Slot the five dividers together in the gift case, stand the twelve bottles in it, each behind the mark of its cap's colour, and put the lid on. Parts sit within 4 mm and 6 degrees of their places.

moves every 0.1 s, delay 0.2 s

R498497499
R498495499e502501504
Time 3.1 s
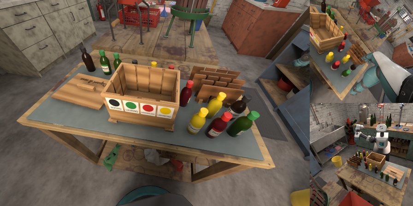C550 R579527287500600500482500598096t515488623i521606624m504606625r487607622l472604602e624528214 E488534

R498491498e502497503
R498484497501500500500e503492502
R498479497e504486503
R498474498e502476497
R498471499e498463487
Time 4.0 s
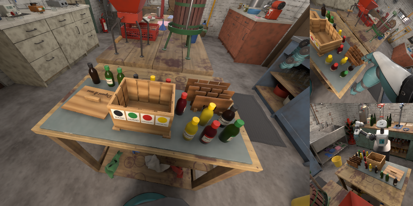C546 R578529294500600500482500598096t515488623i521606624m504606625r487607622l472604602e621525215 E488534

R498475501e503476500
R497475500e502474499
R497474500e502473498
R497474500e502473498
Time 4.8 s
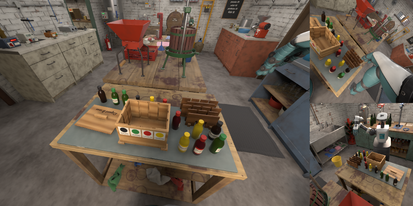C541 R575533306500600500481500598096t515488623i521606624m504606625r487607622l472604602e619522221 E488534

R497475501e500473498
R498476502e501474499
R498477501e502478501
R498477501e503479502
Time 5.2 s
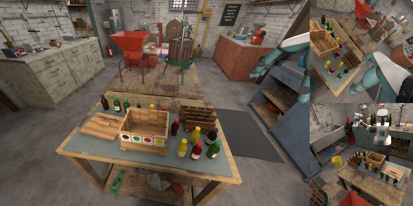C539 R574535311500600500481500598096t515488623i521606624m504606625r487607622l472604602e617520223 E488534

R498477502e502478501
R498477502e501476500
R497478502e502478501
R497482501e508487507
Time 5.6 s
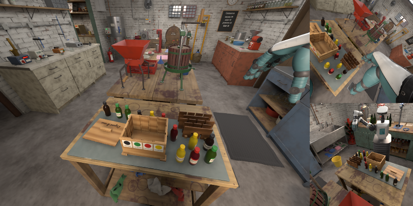C537 R574536314500600500481500598096t515488623i521606624m504606625r487607622l472604602e615517225 E488534

R497487501e512498512
R498493502499500500500e510503511
hold
hold
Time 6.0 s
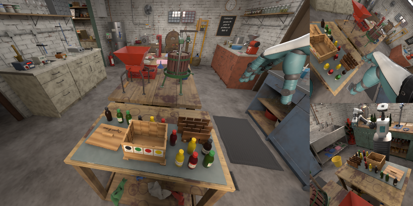C536 R573538318500600500481500598096t515488623i521606624m504606625r487607622l472604602e616520229 E488534

hold
hold
hold
B499500501
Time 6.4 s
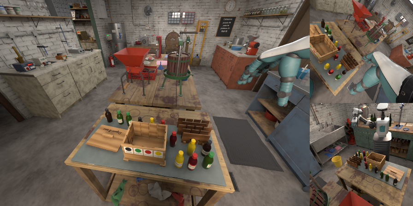C536 R573539318500600500481500598096t515488623i521606624m504606625r487607622l472604602e616521230 E488534

B496498506
B490494516
B482490528
B475486538
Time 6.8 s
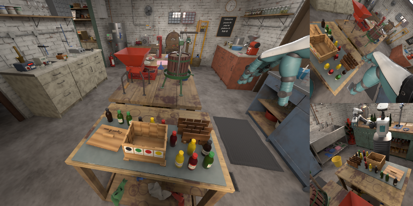C536 R573539318500600500481500598096t515488623i521606624m504606625r487607622l472604602e617521230 E488534

B471483546
B467480553
B464478557
R497498501 B461477561
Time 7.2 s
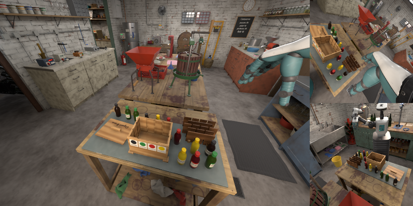C536 R574539318500600499481501598096t515488623i521606624m504606625r487607622l472604602e619522231 E488534

B462477561
B462477561
B464478557
B468480551
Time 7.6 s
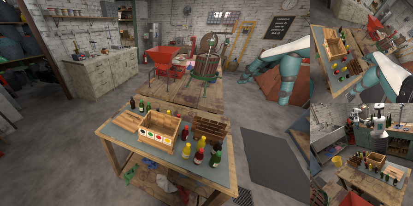C536 R573539318500600500481500598096t515488623i521606624m504606625r487607622l472604602e616521230 E488534

B472483545
B477487537
B484491526
B490495515
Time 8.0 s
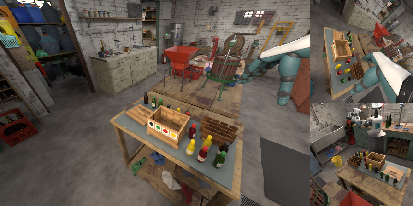C536 R573539318500600500481500598096t515488623i521606624m504606625r487607622l472604602e615520231 E488534

hold
hold
hold
hold
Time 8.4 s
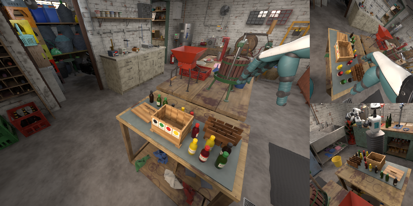C536 R572539318500600500481500598096t515488623i521606624m504606625r487607622l472604602e615519230 E488534

hold
hold
hold
hold
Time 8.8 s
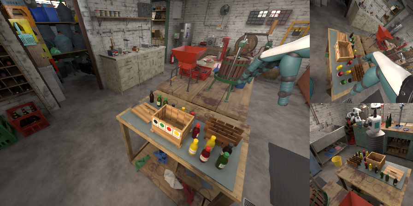C536 R573539318500600500481500598096t515488623i521606624m504606625r487607622l472604602e616520230 E488534

hold
hold
hold
E496501
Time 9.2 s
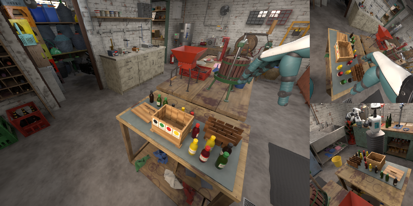C536 R573539318500600500481500598096t515488623i521606624m504606625r487607622l472604602e616520230 E488534

E477507
E449515
E425522
E419523
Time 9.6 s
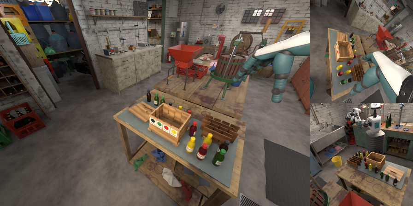C537 R568539322500600500476500597096t515488623i521606624m504606625r487607622l472604602e616520236 E485535

E435518
hold
hold
hold
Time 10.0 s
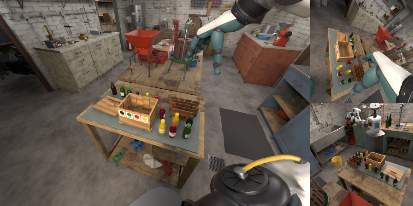C542 R536537339500600500447500585096t515488623i521606624m504606625r487607622l472604602e608518272 E467540

hold
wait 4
Ri501500500r500492501l500499501
Ri502500500m501500500r500462496l502480507
Rm502500500r502437471l505448498
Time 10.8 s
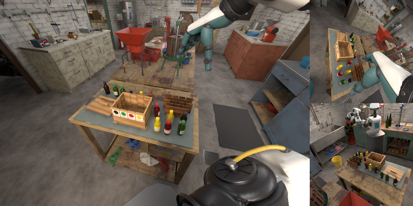C542 R532536340500600500445500583096t515488623i521606624m504606625r487607622l472604602e606518276 E465540

Ri502500500m502500500r502447450l507438471
Rr502475452l505460452
Rl502487464
Rl500500483
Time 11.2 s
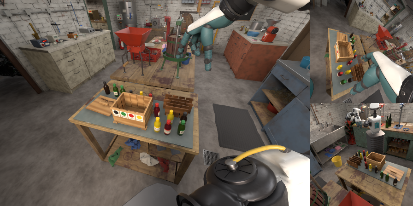C542 R532536340500600500445500583096t515488623i523605624m505606625r488552605l475565607e606518276 E465540

hold
Rr501500498l500501497
R498497503
R499496509501501501500r500500499
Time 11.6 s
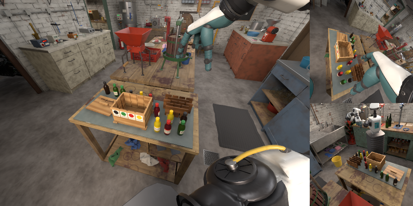C542 R532536340500600500445500583096t515488623i524605624m506606625r490540567l478538561e606518276 E465540

R500496516503502502500
R501496523504503503500l501500500
R502496530504503503500
R504496536504505503500
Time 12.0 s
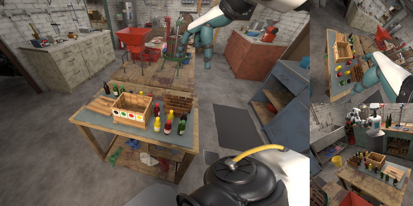C542 R533536343499600501446498584096t515488623i524605624m506606625r490540566l478539560e607520279 E465540

R506498541505506504500
R508502546505508504500
R510507550504510505500
R513513553503512505500
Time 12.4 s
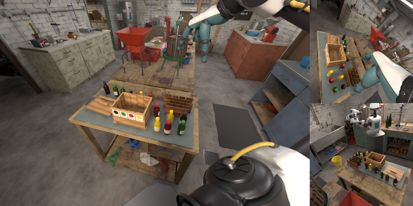C542 R535535357494600507451491587096t515488623i524605624m506606625r490540566l479539560e606527288 E465540

R515520554503513505500
R517528554502514504500
R518535552501515503500
R519542548499516501500e484542522
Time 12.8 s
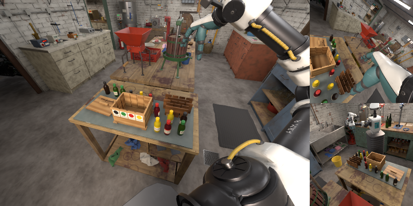C542 R541541378488598513466484593096t515488623i524605624m506606625r490540566l479539560e603542301 E465540

R519549543498517501500e481542518
R518554537497517500500e480545516
R518560532496517499500e477546514
R516561525495516497500e478544510
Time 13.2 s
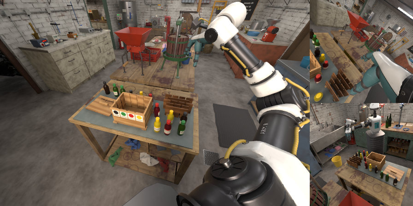C542 R549558397487598514487484598096t515488623i524605624m506606625r490540566l479539560e596560311 E465540

R514561518494515497500
R512558511494514496500
R510553506494512496500
R507546502495510496500
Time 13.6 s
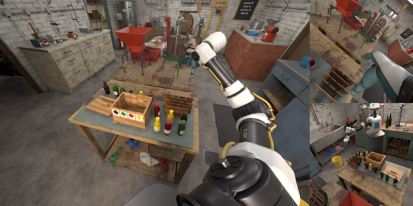C542 R556582408492599509509491599096t515488623i524605624m506606625r490540566l479539560e587578316 E465540

R505538499496508496500
R504530497497506496500
R502520497497504497500
R501510498
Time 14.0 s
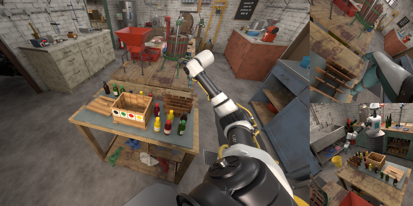C542 R560602410497600503523498597096t515488623i524605624m506606625r490540566l479539560e581590316 E465540

hold
hold
hold
hold
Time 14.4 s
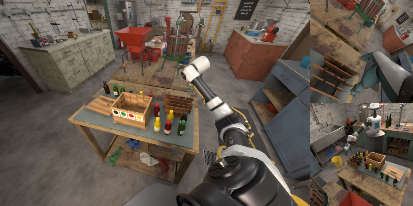C542 R561608409500600500527500596096t515488623i524605624m506606625r490540566l479539560e579593315 E465540

hold
R499497498
R499496497
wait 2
R499498499
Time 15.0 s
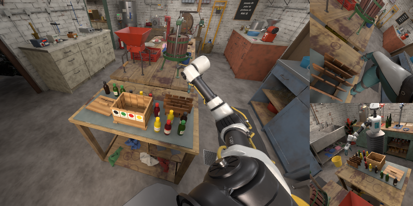C542 R561608409500600500526500596096t515488623i524605624m506606625r490540566l479539560e579593315 E465540

hold
Rt500502501i500497501m500498500
R498501501t500512501i500485501m500488500
R496506503t500511501
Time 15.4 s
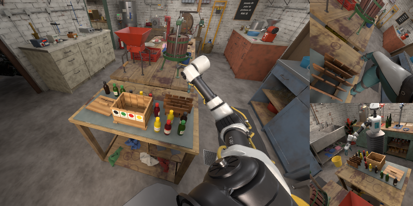C542 R561608409500600500526500596096t515488623i524605624m506606625r490540566l479539560e579593315 E465540

R492516509500501500500t500513501i500489500m500488500
R487526515t500512500i500490500m500488500
R483535520t500512500i500489500m500488500
R482538521t500511500i500489500m500488500
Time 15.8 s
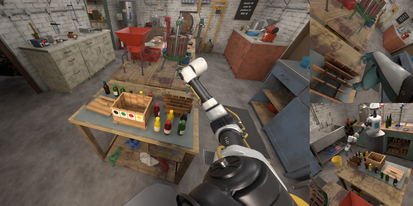C542 R560611411500600500527500596077t515500624i524590626m506594625r490540566l479539560e574596317 E465540

R484534518t500511500i500489500m500488500
R487526514t500510500i500488500m500488500
R493517508t500509500i500487500m500488500
R497511502t500510500i500493500m500488500
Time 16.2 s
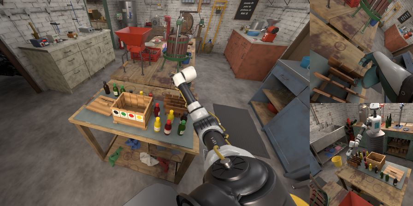C542 R553627420500600499527501596044t515516625i524575626m506576625r490540566l479539560e558602320 E465540

R500506499t500510500i500493500m500495500
Rt500504500m500495500
Rt500505500
Rt500503499i499497499m500497499
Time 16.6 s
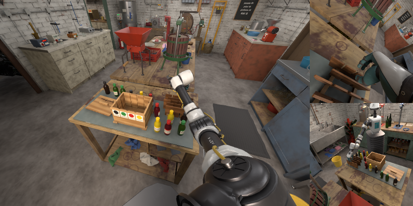C542 R552632422500600500527500596021t515528625i524563626m506565626r490540566l479539560e554604321 E465540

Rt500502500i500500499m500499500
Rt500502500
hold
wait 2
R499502499
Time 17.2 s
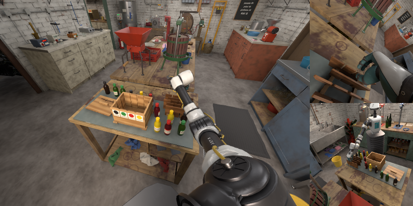C542 R552632422500600500527500596015t515532625i524562625m506562626r490540566l479539560e554604320 E465540

R499508500
R498514500
R499516499t500505500i500497501m500494500
R499514499
R500510498t500506500i500495500m500494500
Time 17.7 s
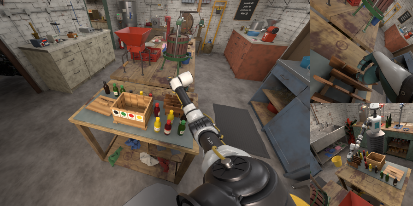C542 R552636423500600500527500596015t515532625i524562625m506562626r490540566l479539560e553604320 E465540

Rt500505500i500493500m500494500
R500500498t499505500i500494500m500494500
Rt500500499i500494499m500499499
Rt500506498i499498499m500497498l500500499
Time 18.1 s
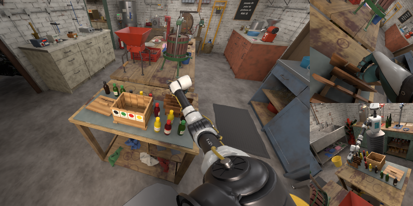C542 R552641423500600500527500596003t515538625i524557626m506555626r490540566l479539560e553606319 E465540

Rt501511496i499498498m500496497r500500498l500500498
Rt502515495i498497498m500494497r500500497l501500497
Ri499495498r500500497
R499494498t502512496r500500497l501500497
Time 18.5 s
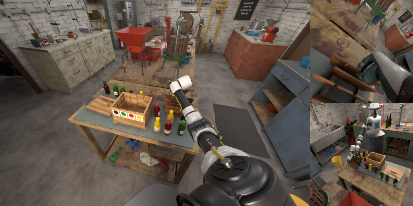C542 R552641423500600500527500596001t515538625i524554626m506554626r490540565l479539559e552606319 E465540

R499487498r500500497
R500476498r500500497l500500498
R500465498i498495498r500500497l500500498
R495456497
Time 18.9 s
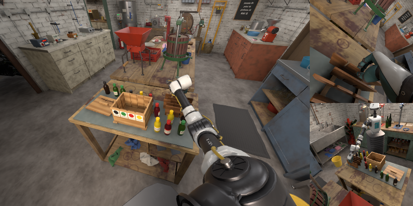C542 R551639422500600500527500596000t515539624i524554625m507554626r490540561l479539556e553606319 E465540

R488449494500499499500r500501497l500501498
R478449489
R469453485500500499500
R462461482r500501499l500501499
